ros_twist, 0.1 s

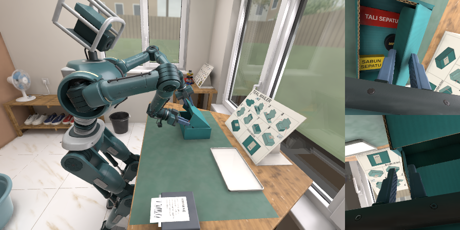R 488 -44 895, 91 0 -41, 1 100 1, 20. L 537 108 939, 45 -1 -89, 89 -2 45, 23. Base. Camera 292 -807 1329, 13 89 -44, 99 -13 3

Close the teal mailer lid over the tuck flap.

right_twist: {linear: {x: -0.024, y: -0.158, z: 0.032}, angular: {x: -0.03, y: 0.09, z: -0.06}}
right_gripper: {position: 0.029}
left_twist: {linear: {x: -0.039, y: 0.003, z: -0.069}, angular: {x: 0.00, y: -0.58, z: 0.04}}
left_gripper: {position: 0.022}
cmd_vel: {linear: {x: 0.000, y: 0.000}, angular: {z: 0.00}}
